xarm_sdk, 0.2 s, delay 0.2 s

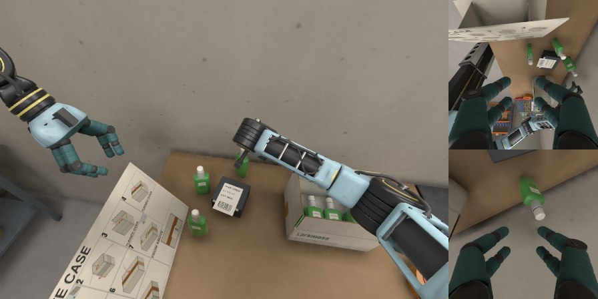R 610 -107 226, 56 -20 -80, 54 82 17, 44, tips 19 -30 131, 19 30 131, -19 30 131, -19 -30 131. L 396 254 418, -13 -48 -87, 97 -26 -1, 38, tips 19 27 131, 19 -27 132, -19 -27 131, -19 27 131. Base. Head 0 49. Camera 133 1 756, 66 0 -75, 0 -100 0
right.set_servo_cartesian([610.5, -106.7, 225.8, 168.3, 34.7, 139.8])
right.set_gripper_position(334)
right.move_thumb(18.8, -29.9, 131.0)
right.move_index(18.6, 30.2, 131.4)
right.move_middle(-18.6, 29.9, 130.9)
right.move_ring(-18.6, -29.9, 131.1)
left.set_servo_cartesian([396.4, 254.3, 417.9, -179.7, 30.0, 75.4])
left.set_gripper_position(289)
left.move_thumb(18.6, 27.1, 131.2)
left.move_index(18.6, -27.1, 131.6)
left.move_middle(-18.6, -26.8, 131.0)
left.move_ring(-18.6, 27.0, 131.1)
base.move(0.0, 0.0, 0.0)
head.move(0.0, 48.7)

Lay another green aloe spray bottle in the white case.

right.set_servo_cartesian([653.7, -74.7, 204.4, 180.1, 49.9, 152.7])
right.set_gripper_position(336)
right.move_thumb(18.8, -30.0, 131.0)
right.move_index(18.6, 30.5, 131.4)
right.move_middle(-18.6, 29.5, 131.7)
right.move_ring(-18.6, -30.1, 131.2)
left.set_servo_cartesian([396.1, 255.0, 417.8, -179.7, 30.1, 75.4])
left.move_thumb(18.6, 27.0, 131.4)
left.move_middle(-18.6, -26.5, 131.1)
left.move_ring(-18.6, 27.2, 131.1)
base.move(-0.1, 0.0, 0.0)
head.move(-0.1, 48.7)
